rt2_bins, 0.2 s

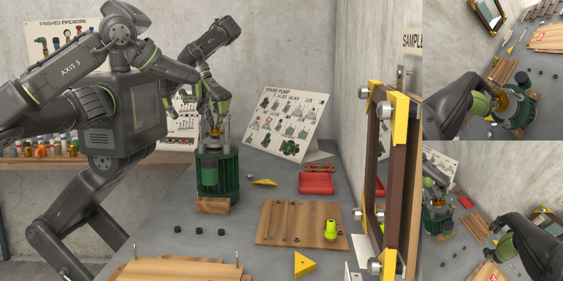R 374 -283 344, 1 25 -97, 82 56 15, 43, tips 15 18 124, 24 75 125, 6 76 126, -10 40 66, -22 40 60. L 329 5 250, 0 1 -100, -93 38 1, 1, tips 15 -35 124, 16 -58 125, 7 -45 64, -10 -41 56, -22 -41 51. Base. Camera 723 -1034 487, -36 90 -25, 93 36 -5

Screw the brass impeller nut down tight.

0 128 128 128 128 128 128 142 128 128 128 128 128 128 128 128 128 128 128 128 128 128 128 128 128 128 127 128 55 255 128 128 128 128 128 128 128 128 128 128 127 128 127 127 127 128 128 128
